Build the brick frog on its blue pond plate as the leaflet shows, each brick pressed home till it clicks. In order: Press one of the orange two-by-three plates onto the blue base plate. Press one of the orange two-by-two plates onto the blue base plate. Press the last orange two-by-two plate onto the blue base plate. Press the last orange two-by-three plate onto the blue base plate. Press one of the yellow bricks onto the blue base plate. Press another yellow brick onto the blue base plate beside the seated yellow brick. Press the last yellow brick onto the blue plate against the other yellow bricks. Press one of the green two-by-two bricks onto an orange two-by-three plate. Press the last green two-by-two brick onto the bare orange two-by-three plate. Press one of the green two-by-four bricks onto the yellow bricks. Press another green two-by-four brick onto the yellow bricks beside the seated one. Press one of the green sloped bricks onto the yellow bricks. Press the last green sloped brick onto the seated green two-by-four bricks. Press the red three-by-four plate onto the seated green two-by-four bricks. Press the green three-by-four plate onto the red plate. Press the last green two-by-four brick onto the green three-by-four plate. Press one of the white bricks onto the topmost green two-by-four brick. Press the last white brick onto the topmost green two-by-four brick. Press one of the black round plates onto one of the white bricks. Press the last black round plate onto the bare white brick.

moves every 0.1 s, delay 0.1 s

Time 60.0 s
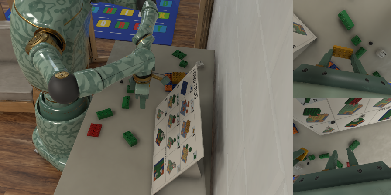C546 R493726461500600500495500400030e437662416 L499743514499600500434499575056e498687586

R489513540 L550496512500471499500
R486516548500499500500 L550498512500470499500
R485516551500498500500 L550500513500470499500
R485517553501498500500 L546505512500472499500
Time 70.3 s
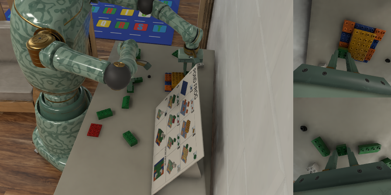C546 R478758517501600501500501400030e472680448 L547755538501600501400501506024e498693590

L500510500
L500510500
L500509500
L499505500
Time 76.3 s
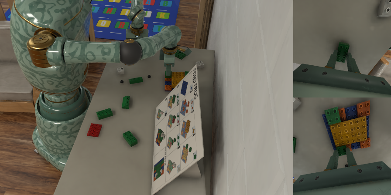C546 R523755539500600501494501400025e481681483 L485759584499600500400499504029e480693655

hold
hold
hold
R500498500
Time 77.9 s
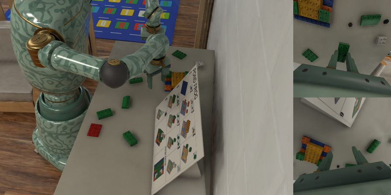C546 R507743503501600501415502448062e468674443 L506743562499600501400499505024e495684632

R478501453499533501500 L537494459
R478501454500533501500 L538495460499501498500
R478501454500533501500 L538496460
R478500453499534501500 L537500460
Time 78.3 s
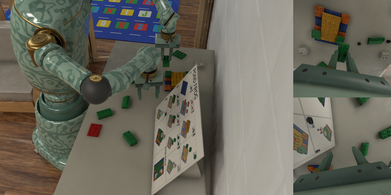C546 R498743483501600501400501495062e454676426 L523741544499600501400499505024e500683612

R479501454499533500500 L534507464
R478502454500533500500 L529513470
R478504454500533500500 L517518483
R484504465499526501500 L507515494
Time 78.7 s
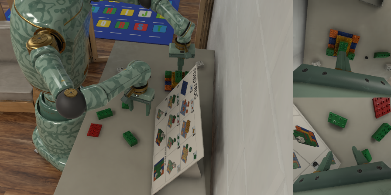C546 R487744460501600501413500550062e431679411 L538744527499600500400499506000e498687586

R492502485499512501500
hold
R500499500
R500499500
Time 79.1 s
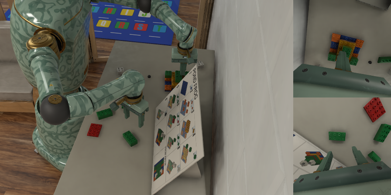C546 R484745454500600500423500564062e427679410 L539747527500600500400500506000e498688586

hold
L500499500500500500530
hold
L499499500
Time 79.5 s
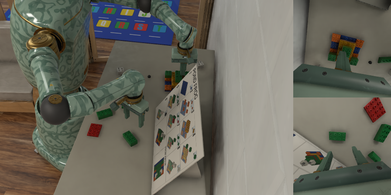C546 R484745454500600500423500564062e427679410 L539747527500600500400500506015e498688586

R499499500
hold
hold
L499492501
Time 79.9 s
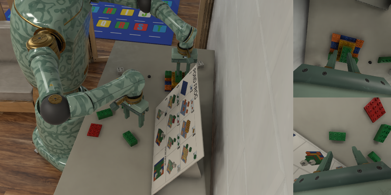C546 R484745453500600500423500563062e427679410 L539747527500600500400500506030e498688586

L498487502
L493491509
L488501515501501500500
L490509512
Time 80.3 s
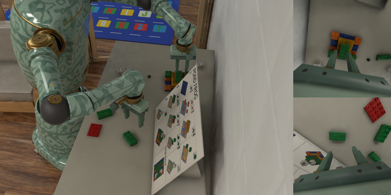C546 R484745453500600500423500563062e427679410 L537743529500600500400500506030e499686589

L496511504
L499507500
hold
hold
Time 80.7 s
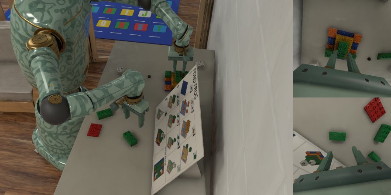C546 R484745453500600500423500563062e427679410 L535747531500600501400500506030e499688593

hold
L500500500
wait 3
L499504500
L499508500
L500510500
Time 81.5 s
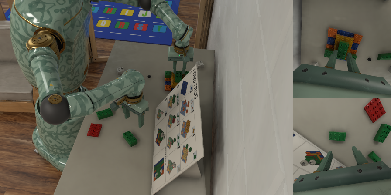C546 R484745453500600500423500563062e427679410 L535749531500600501400500506030e499689593

L500510500
L499506500
hold
L500500501
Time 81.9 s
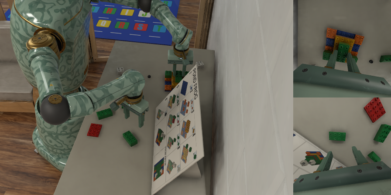C546 R484745453500600500423500563062e427679410 L535752531500600501400500506030e499691592

hold
L500500500500500500470
hold
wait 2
R500499499500501500500 L499498500
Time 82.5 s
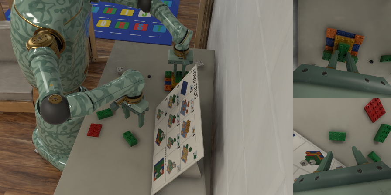C546 R484745453500600500423500563062e427679410 L535752531500600501400500507024e499691592

R498496496500502500500 L500491500
R495495491500506500500 L501483499
R490506481500515500500 L506481492499500500500
R488520475500523500500 L511485486
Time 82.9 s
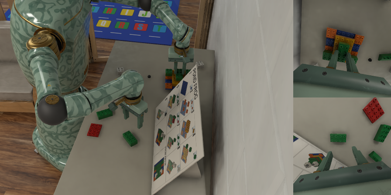C546 R483744451500600500427500569062e425679410 L536748531500600501400500506024e499689592

R491525481500518500500 L508497488
R495520492499509500500 L503507495
R498510499499504500500 L500507500
L500502501
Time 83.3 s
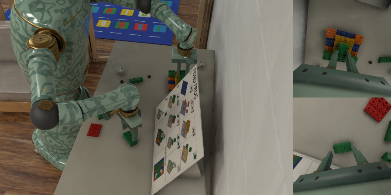C546 R480753444499600500444500583062e419682408 L539748527500600500400500506024e498689586

hold
hold
hold
R501492504500500499460 L497499503
R504485510501500499460 L494499506500499500500
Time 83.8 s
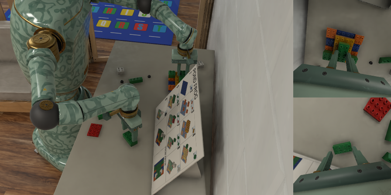C546 R480753444499600500445500583062e419682408 L539748527500600500400500506024e498689586

R513487525504499495460 L493500508
R522493541507498490478 L493501508
R526496549508498487500 L493503507
R526497551509498487500 L494504507
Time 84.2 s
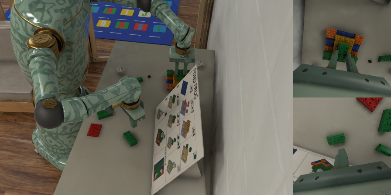C546 R485749454507600505444500583000e424682409 L536748530500600500400500506024e499689591

R527498552510498487500e525506510 L496505504
R527499552510498487500 L499505501
R527498551510498486500 L500504500
R526498551510498486500 L499503500
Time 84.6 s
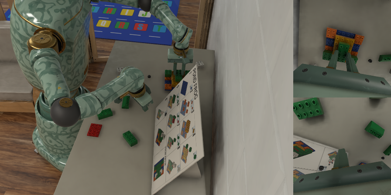C546 R497748476525595518442500581000e435685413 L535751531500600500400500506024e499691593

R526498552510498487500
R526498552510498487500
R526499552511498487500 L500500500
R526501550511499487500
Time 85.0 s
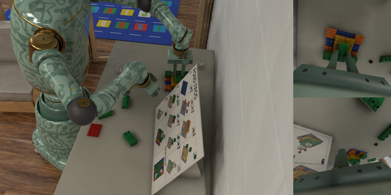C546 R509748497541585531439500580000e446693421 L535752531500600500400500506024e499692593

R524508541509499488500e516524521
R523515532507499490500e512523519
R518514521504499494500
R513510513502499497500
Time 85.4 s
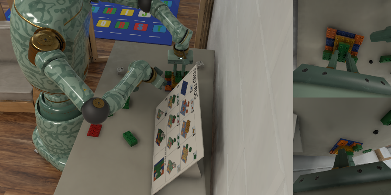C546 R520751515554573543438500578000e453703430 L535752531500600500400500506024e499692593

R507505506
hold
hold
hold
hold
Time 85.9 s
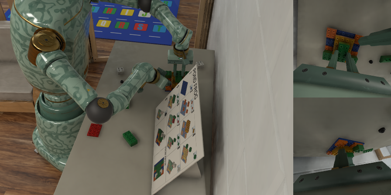C546 R523754518555571544437500578000e455706433 L535752531500600500400500506024e499692593

R502503503500499500500
R504506505500498500500 L499499500499500500500
R503506503
R500505501
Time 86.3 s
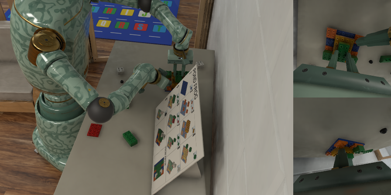C546 R525756520554571545436500577000e456707434 L535752531500600500400500506024e499692593

R499505500
R499505500
R500504500
R499505500
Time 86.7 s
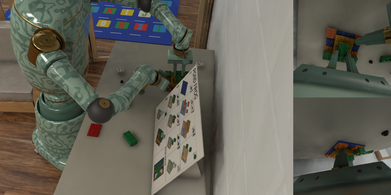C546 R525757520555570545436500577000e456708435 L535752531500600500400500506024e499692594

hold
hold
L500498500
L500497500
L500496500
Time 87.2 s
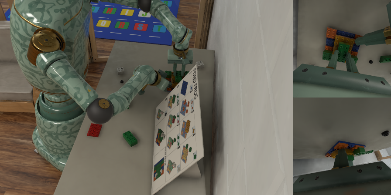C546 R525757520555570546436500577000e455708435 L535752531500600499400500506024e499692593

L500496501
L500494501
L500493500
L500494500
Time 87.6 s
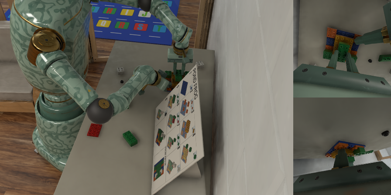C546 R525757520555570546436500577000e455708435 L535750531500600499400500506024e499690594

L500496500
hold
L500499500
hold
